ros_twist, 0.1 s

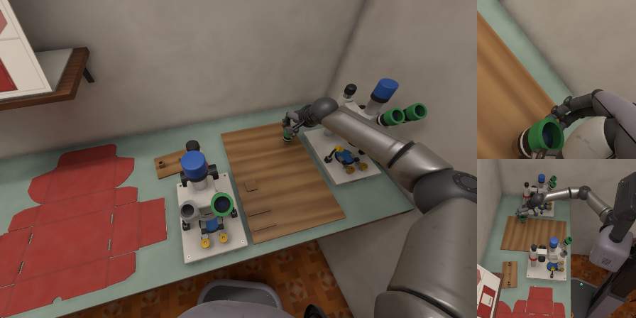R 632 -133 69, 2 1 -100, 94 34 2, 29, tips 13 18 104, 21 60 106, 4 59 105, -8 36 46. Base. Camera 120 5 586, 59 5 -81, 8 -100 0

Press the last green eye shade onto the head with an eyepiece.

twist: {linear: {x: -0.002, y: 0.001, z: -0.003}, angular: {x: 0.00, y: 0.00, z: 0.00}}
gripper: {position: 0.013}
thumb: {thumb_x: 0.000, thumb_y: 0.000, thumb_z: 0.000}
index: {index_x: 0.000, index_y: 0.000, index_z: 0.000}
middle: {middle_x: 0.000, middle_y: 0.000, middle_z: 0.000}
ring: {ring_x: 0.000, ring_y: 0.000, ring_z: 0.000}
cmd_vel: {linear: {x: 0.000, y: 0.000}, angular: {z: 0.00}}
